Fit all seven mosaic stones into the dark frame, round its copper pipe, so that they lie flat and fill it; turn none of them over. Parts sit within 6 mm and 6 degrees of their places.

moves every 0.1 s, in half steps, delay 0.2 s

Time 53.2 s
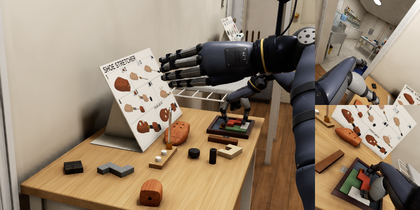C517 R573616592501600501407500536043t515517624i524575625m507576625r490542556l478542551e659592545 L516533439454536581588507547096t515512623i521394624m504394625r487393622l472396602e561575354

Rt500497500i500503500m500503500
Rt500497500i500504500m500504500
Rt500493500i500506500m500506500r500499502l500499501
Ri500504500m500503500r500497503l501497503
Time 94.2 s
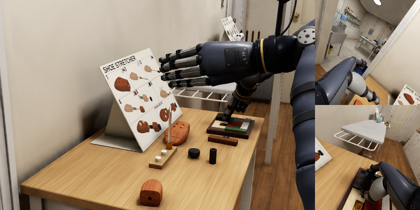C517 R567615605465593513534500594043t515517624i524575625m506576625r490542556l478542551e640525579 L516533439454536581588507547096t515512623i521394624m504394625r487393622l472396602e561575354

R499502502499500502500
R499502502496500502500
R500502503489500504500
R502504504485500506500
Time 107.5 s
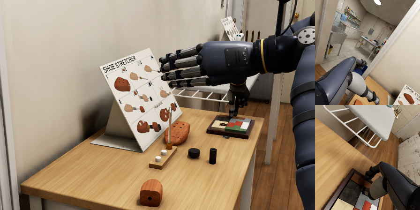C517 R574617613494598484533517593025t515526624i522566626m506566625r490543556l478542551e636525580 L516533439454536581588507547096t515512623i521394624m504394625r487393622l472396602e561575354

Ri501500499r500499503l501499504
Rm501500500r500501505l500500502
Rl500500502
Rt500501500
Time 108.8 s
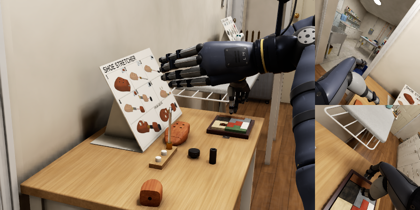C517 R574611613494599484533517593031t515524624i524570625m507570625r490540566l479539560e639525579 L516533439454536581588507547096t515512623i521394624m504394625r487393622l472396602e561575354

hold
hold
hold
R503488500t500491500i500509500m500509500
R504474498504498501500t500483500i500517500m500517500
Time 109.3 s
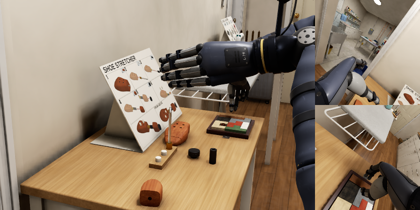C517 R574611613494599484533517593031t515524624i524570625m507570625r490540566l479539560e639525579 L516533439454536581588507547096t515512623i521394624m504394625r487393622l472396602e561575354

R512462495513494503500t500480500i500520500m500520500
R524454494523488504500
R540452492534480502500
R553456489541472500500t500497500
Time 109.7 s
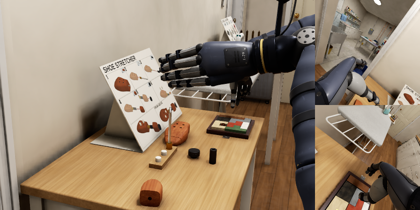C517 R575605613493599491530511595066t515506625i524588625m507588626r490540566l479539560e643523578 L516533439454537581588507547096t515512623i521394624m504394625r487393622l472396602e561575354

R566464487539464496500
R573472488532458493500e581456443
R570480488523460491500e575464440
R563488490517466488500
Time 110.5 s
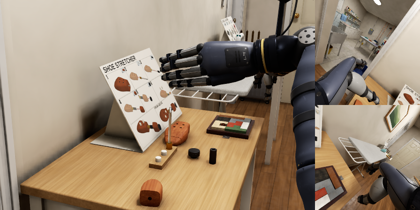C517 R601593610495595529480470593075t515501624i524592625m507591626r490540566l479539560e672506557 L516533438454536581588507547096t515512623i521394624m504394625r487393622l472396602e561575354

hold
R503500500
R503500500502500501500
hold
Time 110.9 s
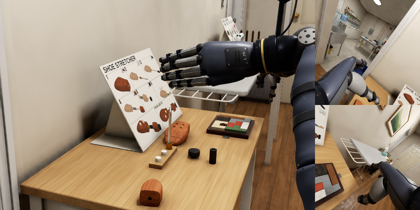C517 R603593610495595532476468592075t515501624i524592625m507591626r490540566l479539560e673506556 L516533439454536581588507547096t515512623i521394624m504394625r487393622l472396602e561575354

R500500500500500500500
hold
hold
hold
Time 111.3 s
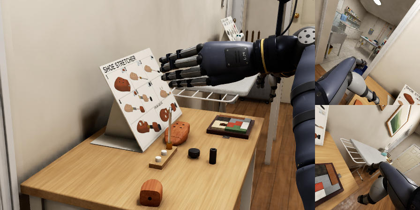C517 R603593610495595532476468592075t515501624i524592625m507591626r490540566l479539560e674507555 L516533439454536581588507547096t515512623i521394624m504394625r487393622l472396602e561575354

hold
hold
hold
hold
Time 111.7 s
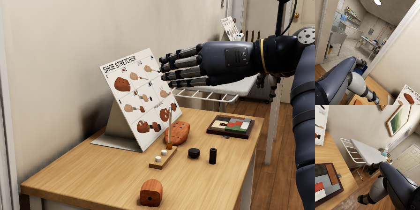C517 R603593610495595532476468592075t515501624i524592625m507591626r490540566l479539560e674507555 L516533439454536581588507547096t515512623i521394624m504394625r487393622l472396602e561575354

hold
hold
hold
hold
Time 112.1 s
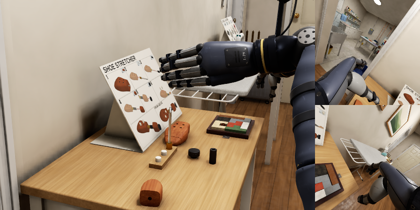C517 R603593610495595532476468592075t515501624i524592625m507591626r490540566l479539560e674507555 L516533439454536581588507547096t515512623i521394624m504394625r487393622l472396602e561575354

done
